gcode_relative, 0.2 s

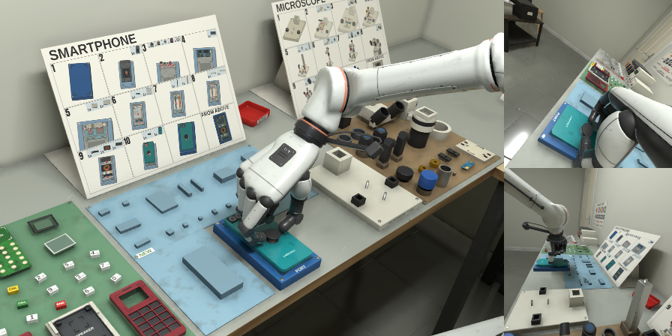R 406 368 35, -2 1 -100, -31 95 2, 19, tips 24 38 155, 24 95 157, 9 62 106, -14 57 94, -30 55 85. Base. Camera -299 764 740, 74 -36 -57, -36 -93 11

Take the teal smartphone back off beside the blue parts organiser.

G91 G1 X0.0 Y0.0 Z0.0 A0.0 B0.0 C0.0 S3.2
M100 (thumb) 0.2 7.3 0.1
M100 (index) 1.2 -7.8 0.1
